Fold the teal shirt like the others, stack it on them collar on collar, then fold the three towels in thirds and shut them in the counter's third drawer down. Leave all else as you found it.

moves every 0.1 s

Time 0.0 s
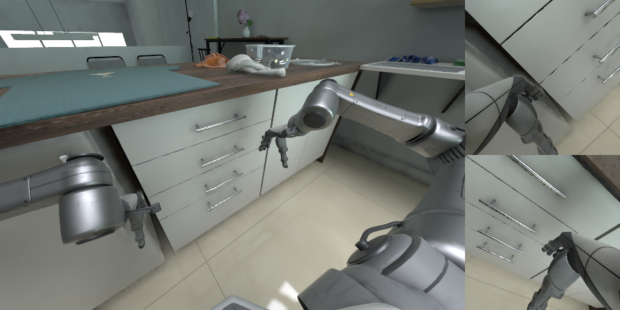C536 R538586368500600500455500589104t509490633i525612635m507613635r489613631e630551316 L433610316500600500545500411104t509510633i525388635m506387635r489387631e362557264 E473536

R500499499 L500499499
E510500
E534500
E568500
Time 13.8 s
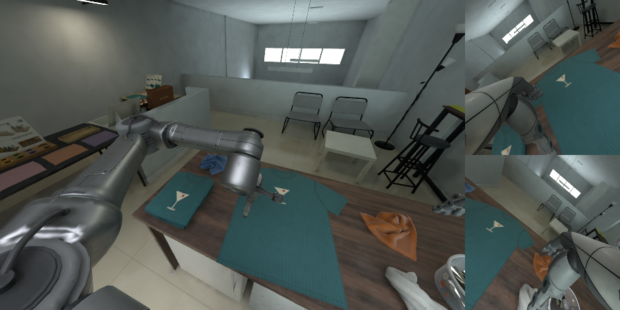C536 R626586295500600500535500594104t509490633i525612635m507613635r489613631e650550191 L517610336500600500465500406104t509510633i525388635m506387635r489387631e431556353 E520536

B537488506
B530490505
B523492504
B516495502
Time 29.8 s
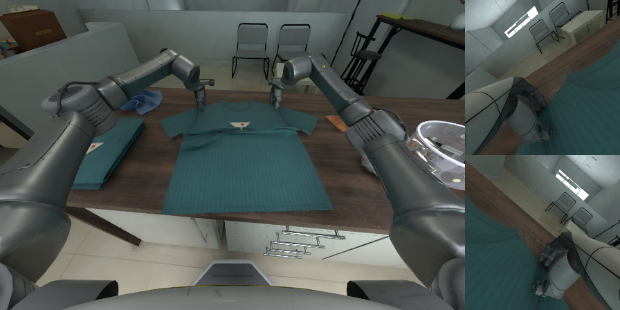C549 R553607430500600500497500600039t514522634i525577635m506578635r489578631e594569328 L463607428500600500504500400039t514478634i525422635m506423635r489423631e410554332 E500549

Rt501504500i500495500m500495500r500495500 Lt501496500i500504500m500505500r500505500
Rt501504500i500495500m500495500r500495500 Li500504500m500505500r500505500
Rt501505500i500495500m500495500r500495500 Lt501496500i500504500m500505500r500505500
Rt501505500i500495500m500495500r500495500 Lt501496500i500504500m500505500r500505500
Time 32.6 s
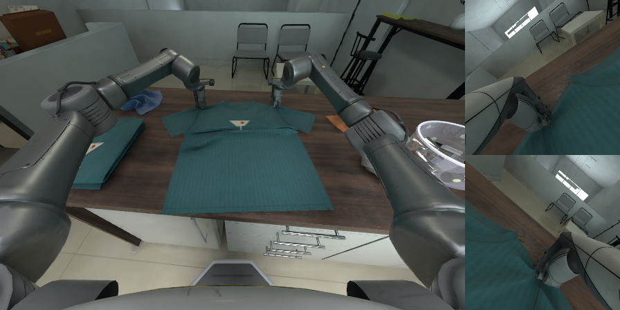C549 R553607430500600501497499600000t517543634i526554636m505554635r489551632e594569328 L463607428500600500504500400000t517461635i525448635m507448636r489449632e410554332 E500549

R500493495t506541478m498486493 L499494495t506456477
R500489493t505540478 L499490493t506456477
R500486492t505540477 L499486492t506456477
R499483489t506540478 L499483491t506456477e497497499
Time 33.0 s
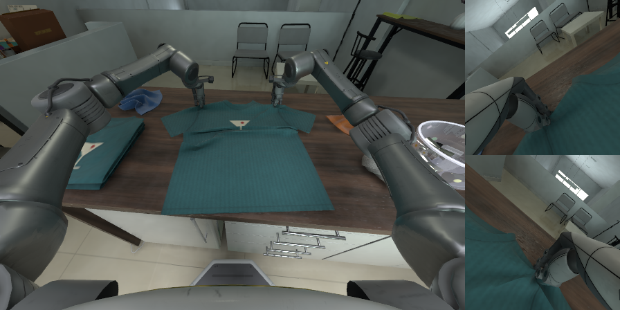C549 R553603427500600501497499600000t517543634i527554636m507553636r489551632e596568326 L462603425500600501504501400000t517460635i525448635m507448636r489449632e408552331 E500549

R499481488t506540478 L499481490t506456477e497497499
R499479487t506541477 L499479490t506456477
R498478487t506541477 L499478490t506456477
R499478487t506541477 L499478490t506456476
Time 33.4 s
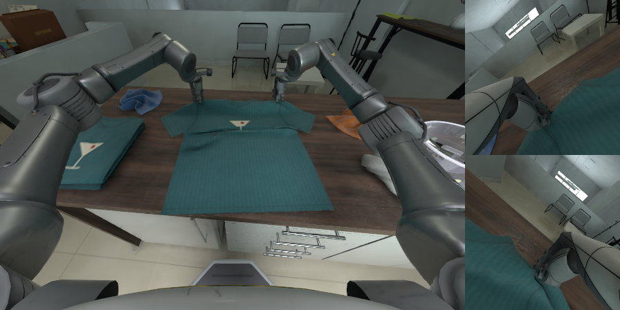C549 R553595422500600501497499600000t517544634i527554636m508554636r489551632e600565325 L462595421500600501504501400000t517460635i525448635m507448636r489449632e404549330 E500549

R499478487t506541477 L499479490t506456476
R499479487t506541477 L500479490t506456476
R499479488t506541477e501496500 L499479490t506456476
R499485491t506541477e498497502 L499485493t506456476
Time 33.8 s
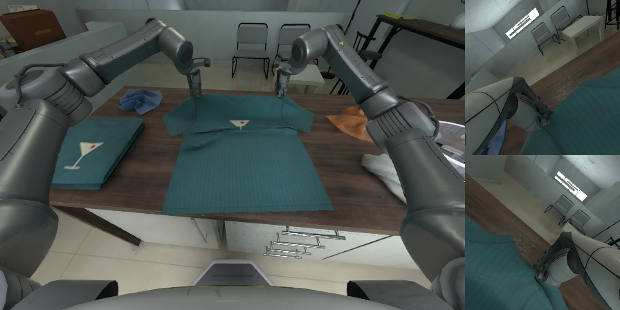C549 R552586417500600501497499600000t517544634i527554636m508554636r489551632e603562325 L462586418500600501504501400000t517460635i525448635m507448636r489449632e402544329 E500549

Rt506541477 Lt506456476
Rt506541477 Lt506456476
Rt506541477 Lt506456476
Rt506541477 Lt506456476
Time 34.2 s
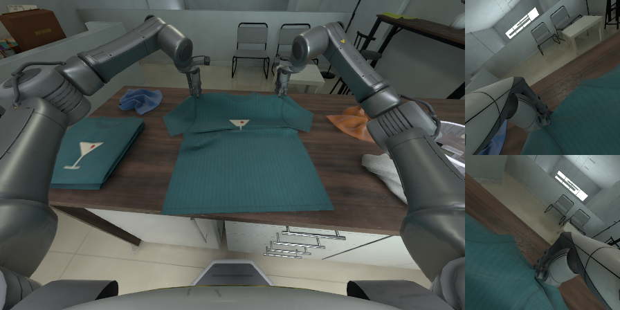C549 R552586417500600500497500600000t517544634i527554636m508554636r489551632e603561324 L462585417500600500504500400000t517460635i525448635m507448636r489449632e402543328 E500549

Rt506541477 Lt506456476
Rt506541477 Lt506456476
Rt506541477 Lt506456476
Rt506541477 Lt506456476
Rt506541477 Lt506456476
Rt506541477 Lt506456476
Rt506541477 Lt506456476
Rt506541477 Lt506456476
Rt506541477 Lt506456476
Rt506541477 Lt506456476
R500497499t506541477 L500497499t506456476
R500493499t506541477e497496501 L500493499t506456476e503496502
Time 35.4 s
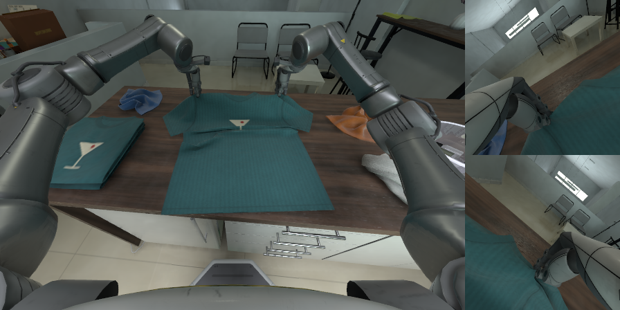C549 R552585417500600500497500600000t517544634i527554636m508554636r489551632e603561324 L462585417500600500504500400000t517460635i525448635m507448636r489449632e402543328 E500549

R500489499t506541477e497491501 L500489498t506456476e503492502
R499486498t506541477e497487501 L500486498t506456476i493524487e503488501
R500484498t506541477e497485501 L499483498t506456476e504485501
R500479499t506541477e497481502 L499479499t506456476e503481502
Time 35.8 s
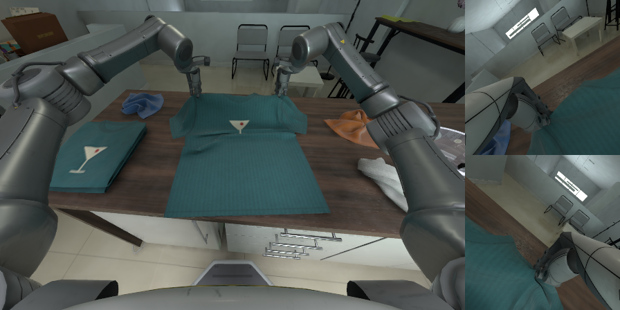C549 R552586417500600501497499600000t517544634i527554636m508554636r489551632e603563324 L462585417500600500504500400000t517460635i525447635m507448636r489449632e402544328 E500549

R500475499t506541477e497478502 L500476499t506456476e504481502
R500473498t506541477e497477502 L500474499t506456476e504480502
R500475498t506541477e497478502 L500475499t506456476e504480502
R500478499t506541477e497480502 L499478498t506456476e503481502
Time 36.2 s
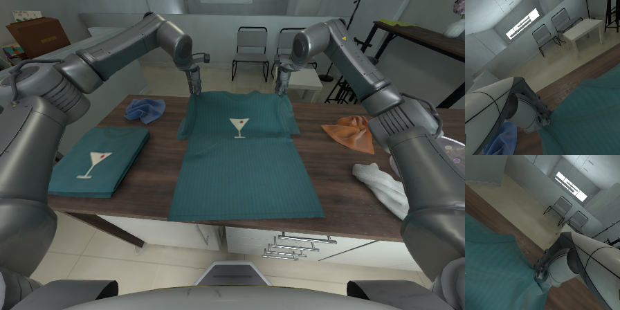C549 R552584417500600501497499600000t517544634i527554636m508554636r489551632e603561325 L462583417500600500504500400000t517460635i525447635m507448636r489449632e402543328 E500549

R500481499t506541477e496483502 L500481498t506456476e503484502
R500480499t506541477e496482501 L500480499t506456476e503483502
R500477499t506541477e497478501 L500477499t506456476e504480502
R499476499t506541477e497477502 L499476498t506456476e503478502
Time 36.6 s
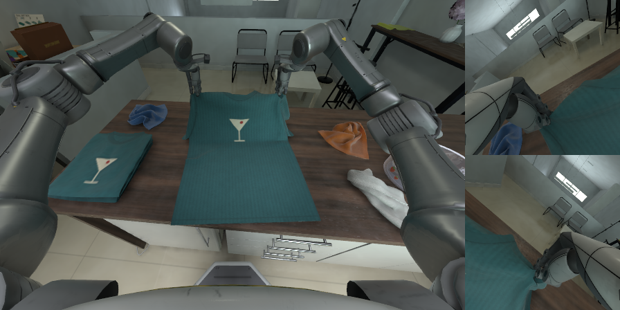C549 R552584417500600501497499600000t517544634i527554636m508554636r489551632e603562324 L462584417500600500504500400000t517460635i525447635m507448636r489449632e402544328 E500549

R499479498t506541477e497481502 L500479498t506456476e503482502
R500481498t506541477e497483501 L500481499t506456476e504485502
R500479499t506541477e497480501 L500479499t506456476e504482502
R500476499t506541477e496478502 L499477498t506456476e503479502
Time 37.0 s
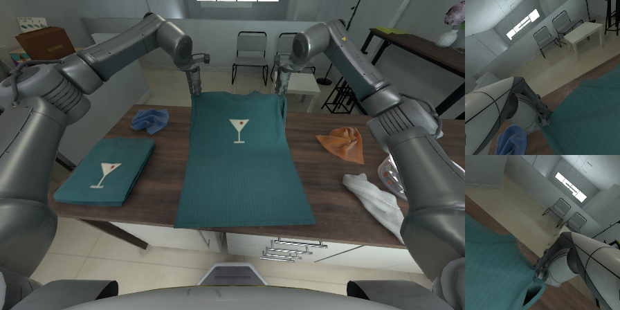C549 R552584417500600500497500600000t517544634i527554636m508554636r489551632e603562324 L462584417500600500504500400000t517460635i525447635m507448636r489449632e402544328 E500549

R500475498t506541477e496477502 L499475498t506456476e503478502
R500476498t506540477e497478502 L499477498t506456476e503479502
R500478499t506540477e497480502 L500478499t506456476e504481502
R500481499t506541477e496483502 L500481499t506456476e504485502
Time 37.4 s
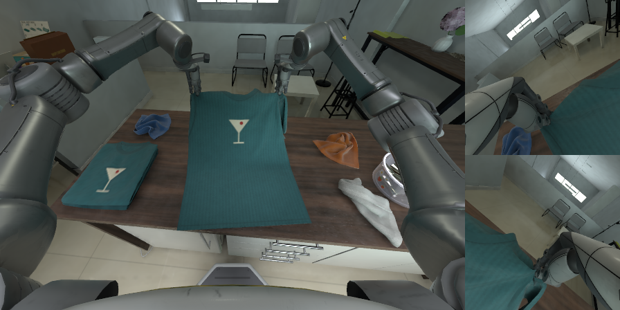C549 R552583417500600501497499600000t517544634i527554636m508554636r489551632e603561325 L462583417500600500504500400000t517460635i525447635m507448636r489449632e402543328 E500549

R500481499t506541477e497482501 L500480499t506456476e504484502
R500480498t506541477e497481501 L500480498t506456476e504482502
R500477498t506541477e497479502 L500477498t506456476e504480502
R500481498t506541477e496482502 L499481498t506456476e504484502
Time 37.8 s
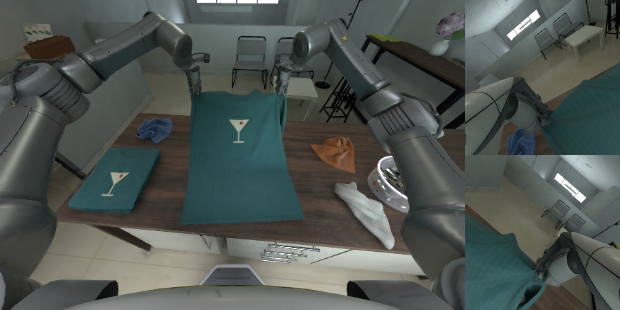C549 R552583417500600501497499600000t517544634i527554636m508554636r489551632e603561324 L462583417500600500504500400000t517460635i525447635m507448636r489449632e402543328 E500549

R500480499t506541477e496481502 L499480499t506456476e504483502
R499478499t506541477e496479502 L500479499t506456476e504481502
R499477499t506541477e496479502 L500478499t506456476e504480502
R500478498t506541477e496480502 L500478498t506456476e504481502
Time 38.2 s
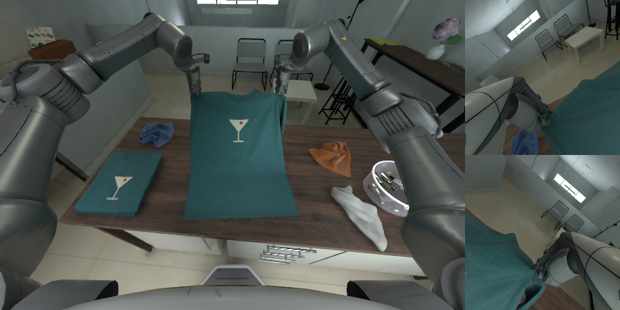C549 R552584417500600501497499600000t517544634i527554636m508554636r489551632e603562324 L462584417500600500504500400000t517460635i525447635m507448636r489449632e402543328 E500549

R500478498t506541477e497480502 L500478498t506456476e503480502
R500480498t506541477e496481502 L500480498t506456476e504483502
R500478499t506541477e496479502 L499477498t506456476e504482502
R500477499t506541477e496479502 L500477499t506456476e504481502
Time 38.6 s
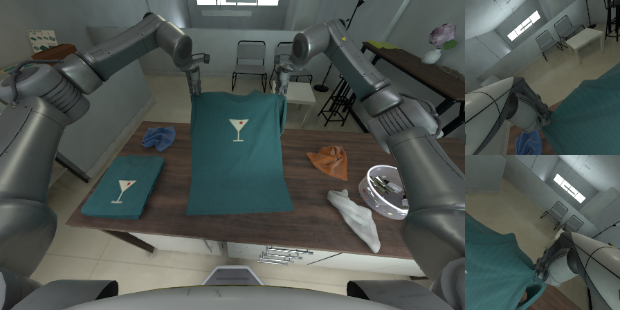C549 R552584417500600501497499600000t517544634i527554636m508554636r489551632e603562324 L462584417500600500504500400000t517460635i525447635m507448636r489449632e402543328 E500549

R500476498t506541477e496479502 L500477498t506456476e504480502
R500478498t506541477e496479502 L500478498t506456476e504480502
R500476498t506541477e496477502 L499476498t506456476e504479502
R500477498t506541477e496478502 L499477498t506456476e504480502
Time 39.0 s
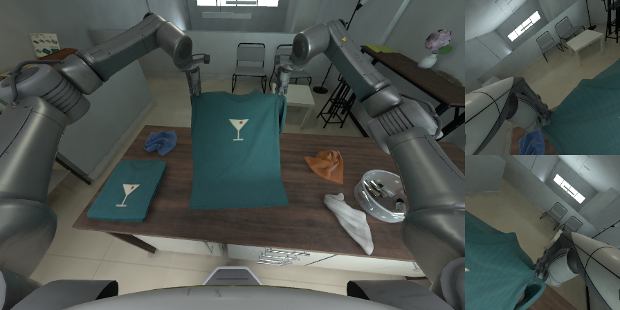C549 R552584417500600501497499600000t517544634i527554636m508554636r489551632e603562324 L462584417500600500504500400000t517460635i525447635m507448636r489449632e401544328 E500549

R499479498t506541477e496479502 L500480498t506456476e504481502
R499484499t506541477e496482501 L500483499t506456476e504483502
R500487499t506541477e496487502 L500487499t506456476e504488502
R500491498t506541477e496492502 L500491499t506456476e505494502
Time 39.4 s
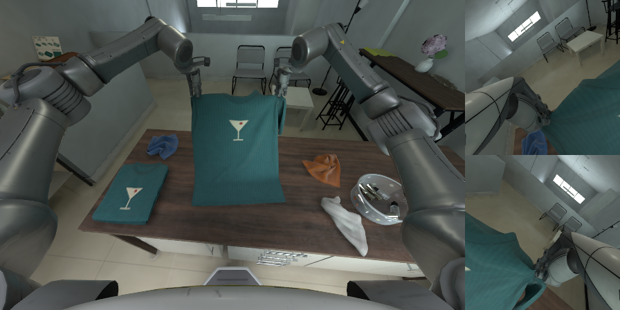C549 R552586417500600501497499600000t517544634i527554636m508554636r489551632e603562324 L462586417500600500504500400000t517460635i525447635m507448636r489449632e401543328 E500549

R500495498t506541477 L500495498t506456476
Rt506541477 Lt506456476
Rt506541477 L499498498t506456476
Rt506541477 Lt506456476
Rt506541477 Lt506456476
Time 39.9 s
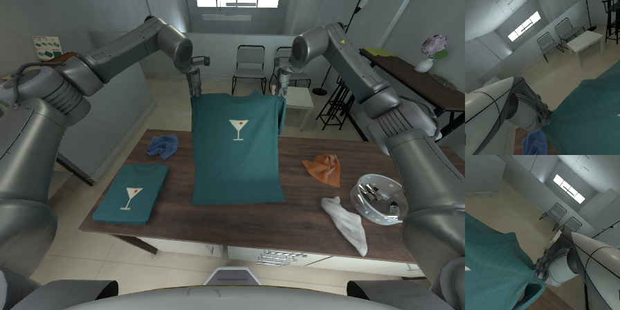C549 R552586417500600501497499600000t517544634i527554636m508554636r489551632e603562324 L462586417500600500504500400000t517460635i525447635m507448636r489449632e401543328 E500549

Rt506541477 Lt506456476
Rt506541477 Lt506456476
Rt506541477 Lt506456476
Rt506541477 Lt506457476
Rt506541477 Lt506457476
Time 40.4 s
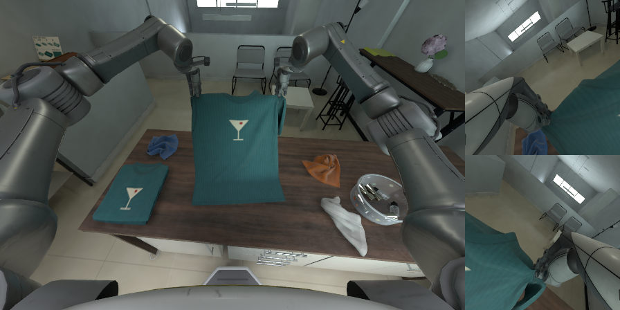C549 R552586417500600501497499600000t517544634i527554636m508554636r489551632e603562324 L462586417500600500504500400000t517460635i525447635m507448636r489449632e401543328 E500549

Rt506541477 Lt506456476
Rt506541477 Lt506457477
Rt506541477 Lt506457476
Rt506541477 Lt506457476
Rt506541477e501488501 Lt506457476
Rt506541477e505476500 Lt506457477
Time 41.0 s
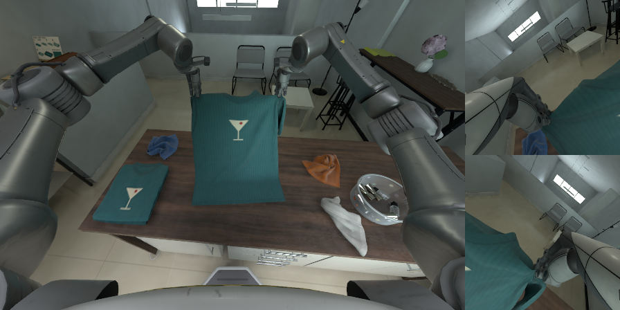C549 R552586417500600500497500600000t517544634i527554636m508554636r489551632e604560324 L462586417500600500504500400000t517460635i525447635m507448636r489449632e401543328 E500549

Rt506541477e507468499 Lt506457477
R500498498t506541477e504467500 Lt506457476
Rt506541477e501468500 Lt506457476
Rt506541477e498469501 Lt506457476
